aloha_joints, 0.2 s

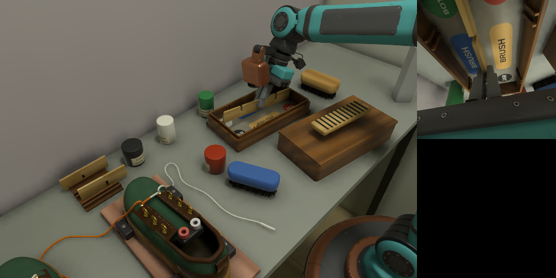R joints 8 -10 117 26 72 -94, 557 25 60, 10 41 -91, -98 22 -1, 4. Camera 129 693 629, 51 -54 -67, -75 -66 -4
[0.141, -0.175, 2.046, 0.459, 1.255, -1.632, 0.04]

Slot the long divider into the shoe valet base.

[0.134, -0.162, 2.081, 0.452, 1.218, -1.639, 0.00]
